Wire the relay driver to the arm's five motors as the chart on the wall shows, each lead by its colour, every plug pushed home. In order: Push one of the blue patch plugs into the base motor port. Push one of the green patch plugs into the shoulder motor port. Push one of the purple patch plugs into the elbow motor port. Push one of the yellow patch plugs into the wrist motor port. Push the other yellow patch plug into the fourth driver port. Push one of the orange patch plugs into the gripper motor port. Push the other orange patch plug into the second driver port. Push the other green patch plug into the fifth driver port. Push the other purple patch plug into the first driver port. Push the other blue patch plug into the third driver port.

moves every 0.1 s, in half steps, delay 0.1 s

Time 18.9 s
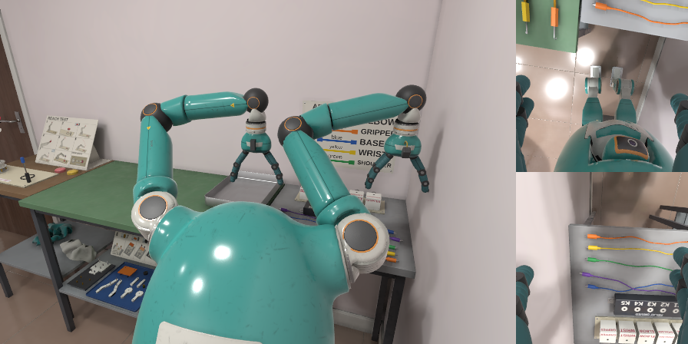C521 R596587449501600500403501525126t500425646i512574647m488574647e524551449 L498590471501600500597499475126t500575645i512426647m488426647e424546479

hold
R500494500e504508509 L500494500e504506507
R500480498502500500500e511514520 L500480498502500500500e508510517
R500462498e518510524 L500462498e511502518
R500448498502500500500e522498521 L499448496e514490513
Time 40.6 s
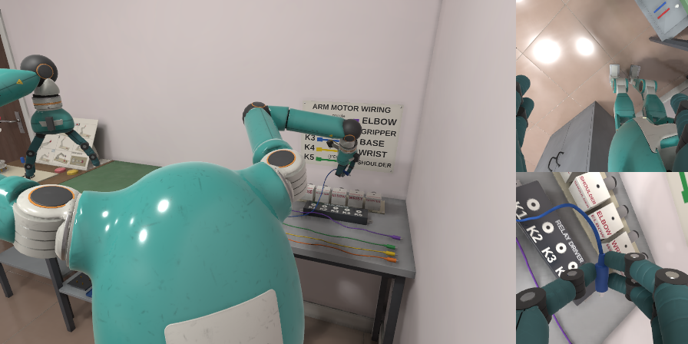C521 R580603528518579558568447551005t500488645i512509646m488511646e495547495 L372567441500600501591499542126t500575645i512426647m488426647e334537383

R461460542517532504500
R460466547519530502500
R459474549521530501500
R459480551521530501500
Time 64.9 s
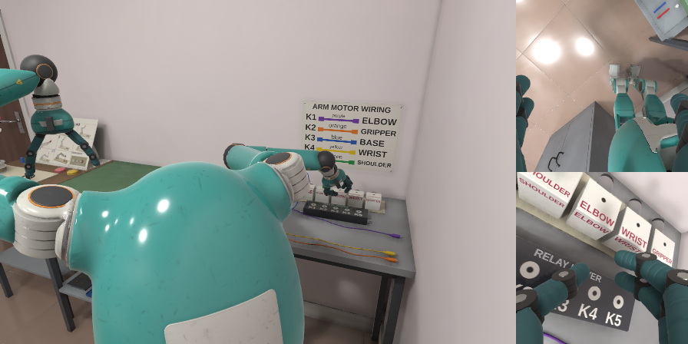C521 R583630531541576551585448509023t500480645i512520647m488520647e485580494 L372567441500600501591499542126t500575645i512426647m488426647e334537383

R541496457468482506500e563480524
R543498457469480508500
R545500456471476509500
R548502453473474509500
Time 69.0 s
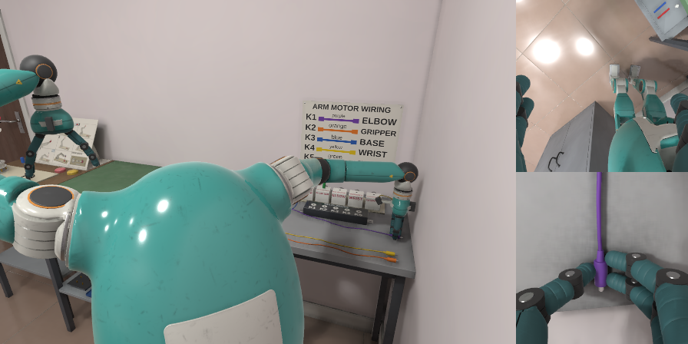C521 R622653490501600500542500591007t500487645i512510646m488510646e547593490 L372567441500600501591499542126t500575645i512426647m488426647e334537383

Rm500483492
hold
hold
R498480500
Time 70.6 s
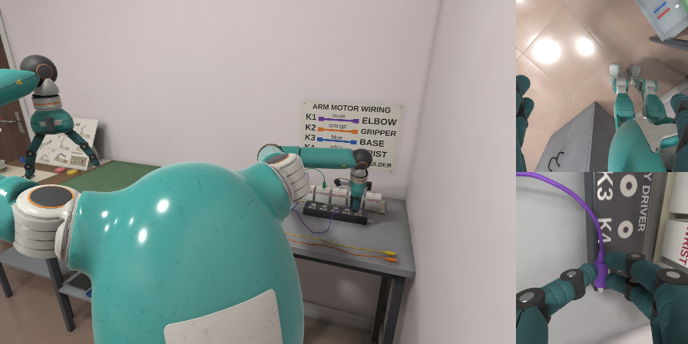C521 R591641515513593534527464589005t500488644i512510646m488510646e509584499 L372567441500600501591499542126t500575645i512426647m488426647e334537383

R500522500
R500514500
R500510500
R500506500
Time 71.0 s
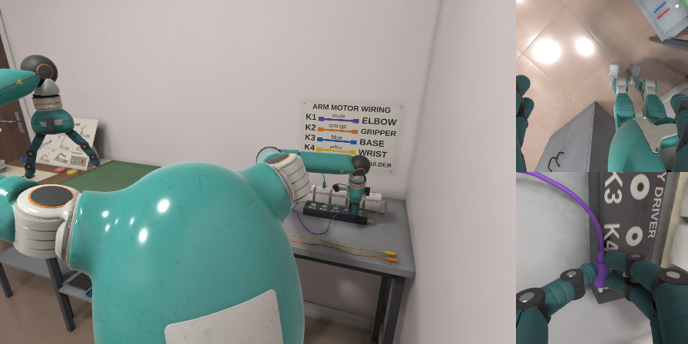C521 R591644515513593534526464589005t500488644i512510646m488510645e509586498 L372567441500600501591499542126t500575645i512426647m488426647e334537383

hold
Rt500517492i500486494m500487494
Rt500519490i500484493m500485493
Rt500519491i500485493
Rt500514494i500489495m500489496
R500504500t500510496i500491497m500492497
R500508502t500508497i500493497m500494498
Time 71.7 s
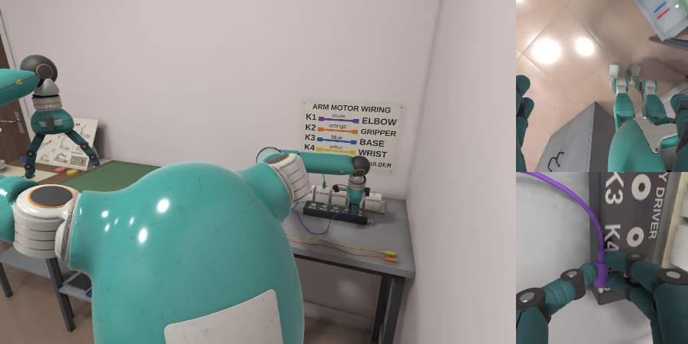C521 R591644515513593534526463589006t500488644i512510646m488510646e509586498 L372567441500600501591499542126t500575645i512426647m488426647e334537383

R501512504t500506498i500494498m500495498
R501514504t500505498i500495498m500496498
R501518506t500504499i500495499m500496499
Rt500503499i500496498m500496499
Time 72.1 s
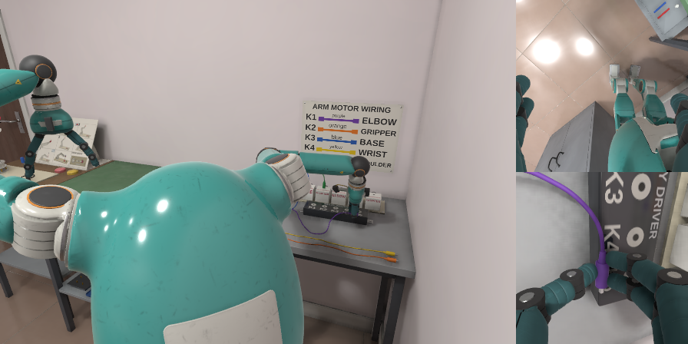C521 R591645515513593535526463589007t500488644i512512646m488512646e509587498 L372567441501600501591499542126t500575645i512426647m488426647e334537383

Rt500502500i500496499
hold
Rm500497499
Rt500502499m500496499
hold
R502510500t500505499i500495499m500495499
R502504500t500512495i500490496m500489496
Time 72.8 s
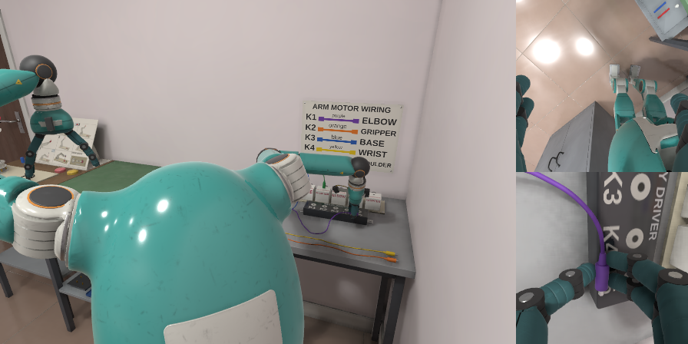C521 R591645516513593535526463589008t500486645i512511646m488512646e509587498 L372567441500600501591499542126t500575645i512426647m488426647e334537383

R500494500498502500500t500521490i500483493m500483493
R500468500500506502500t500522488i500481491m500481491
R500438502505510503500t500520490i500484493m500484493
R499418504512518505500t500515493i500488496m500488495
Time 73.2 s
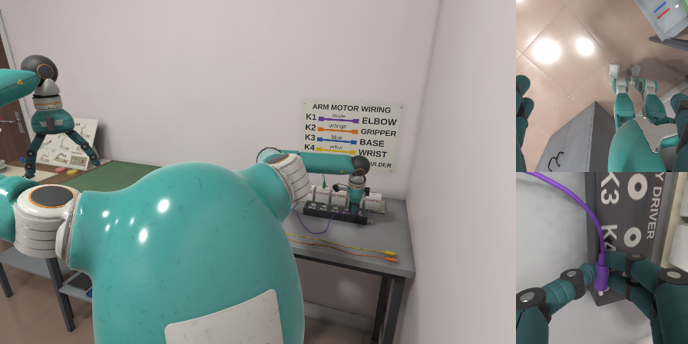C521 R591641516513593535529463588006t500487645i512510645m488510646e509583499 L372567441500600501591499542126t500575645i512426647m488426647e334537383

R496410507517526510500t500516493e496430507
R495412512519532512500i500488495e491426504
R494420516519532510500e486436501
R492430518518530508500
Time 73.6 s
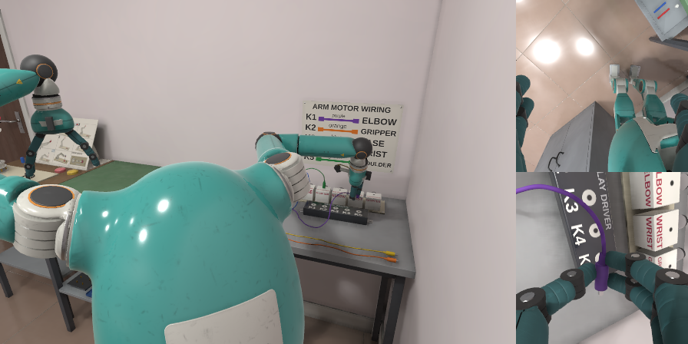C521 R590622518514589544548455576006t500487645i512510646m488511646e507569500 L372567441500600501591499542126t500575645i512426647m488426647e334537383

R491436521518532508500
R490444525518532508500
R490450527518532508500
R490454527520532505500
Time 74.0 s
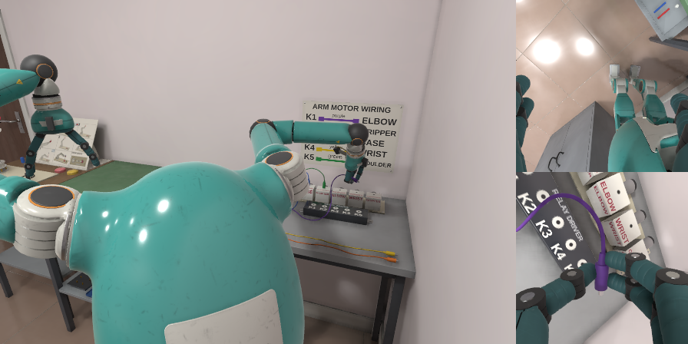C521 R588609523520583551566450556006t500487645i512510646m488511646e501560499 L372567441500600501591499542126t500575645i512426647m488426647e334537383

R491458529522532505500
R491466529519532503500
R491470529519530503500
R491474531521530503500
